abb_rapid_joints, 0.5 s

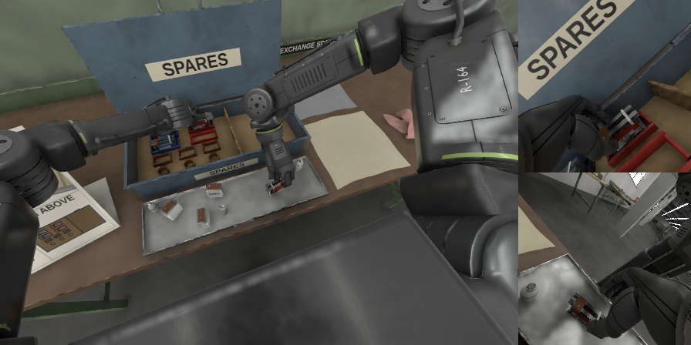R joints 111 34 -132 111 127 -77 -132, 363 -173 87, 5 1 -100, -99 -14 -5, 44, tips 13 11 105, 20 67 106, 6 68 105, -9 34 56, -18 33 50. L joints 85 15 -108 74 35 -49 87, 674 16 66, 24 -5 -97, -97 6 -24, 21, tips 14 -22 104, 21 -55 105, 6 -55 105, -9 -36 47, -18 -35 43. Torso joints 689. Base. Head -20 58. Camera 120 -24 545, 49 -18 -85, -34 -94 0
T_ROB_R: MoveAbsJ [111.0,34.4,-131.8,111.0,127.1,-77.1,-132.3], vmax, fine, tool0;
T_ROB_R: g_MoveTo 44.4;
T_ROB_R: Set_thumb [12.9,10.6,104.7];
T_ROB_R: Set_index [19.5,67.2,105.9];
T_ROB_R: Set_middle [5.6,67.8,105.5];
T_ROB_R: Set_ring [-8.6,33.7,55.6];
T_ROB_R: Set_little [-17.8,33.2,49.8];
T_ROB_L: MoveAbsJ [85.3,15.5,-108.4,74.3,35.1,-49.4,86.7], vmax, fine, tool0;
T_ROB_L: g_MoveTo 20.7;
T_ROB_L: Set_thumb [13.7,-21.6,104.4];
T_ROB_L: Set_index [20.6,-55.3,105.2];
T_ROB_L: Set_middle [5.9,-54.5,105.2];
T_ROB_L: Set_ring [-8.7,-35.8,47.2];
T_ROB_L: Set_little [-18.2,-34.8,42.8];
Set_torso [689.3];
Set_base [0.0,0.0,0.0];
Set_head [-19.9,58.0];

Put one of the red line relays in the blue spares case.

T_ROB_R: g_MoveTo 44.7;
T_ROB_R: Set_thumb [13.0,10.3,104.7];
T_ROB_R: Set_index [19.5,67.4,105.9];
T_ROB_R: Set_middle [5.5,67.9,105.4];
T_ROB_R: Set_ring [-8.7,33.6,55.6];
T_ROB_R: Set_little [-17.5,33.2,49.9];
T_ROB_L: MoveAbsJ [84.3,15.1,-108.4,73.5,34.1,-48.9,87.1], vmax, fine, tool0;
T_ROB_L: g_MoveTo 6.1;
T_ROB_L: Set_thumb [14.9,-42.7,97.4];
T_ROB_L: Set_index [19.4,-47.2,103.0];
T_ROB_L: Set_middle [4.5,-41.7,99.5];
T_ROB_L: Set_ring [-9.0,-35.2,47.0];
T_ROB_L: Set_little [-17.9,-34.9,42.7];
Set_base [-0.1,0.0,0.0];
